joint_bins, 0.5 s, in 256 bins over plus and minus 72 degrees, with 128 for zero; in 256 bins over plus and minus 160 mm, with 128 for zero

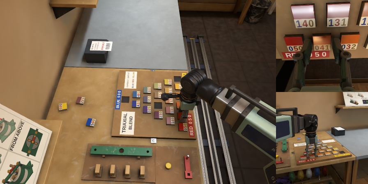R joints 45 87 27 27 0 -87 -45, 412 -364 38, 0 0 -100, 0 -100 0, 42. Torso joints 648. Base. Camera 594 131 842, 2 -60 -80, -100 -3 0

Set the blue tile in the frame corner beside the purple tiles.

118 132 147 147 128 124 140 122 128 128 128 128
